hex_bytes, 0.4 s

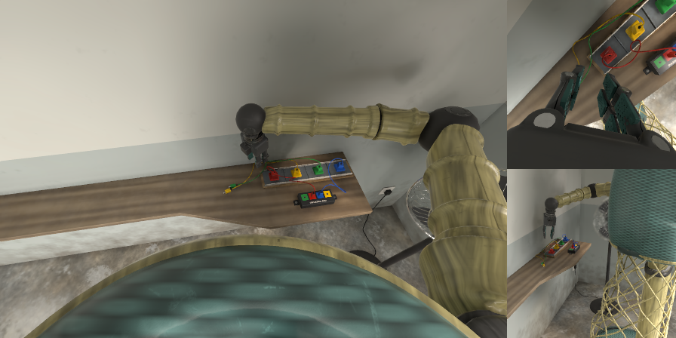R 14 663 526, 9 98 19, 64 9 -76, 35. Head 1 55. Camera 847, 0 81 58, 100 0 0

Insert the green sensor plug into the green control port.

49D65CB9C6D1592C07AFB800800
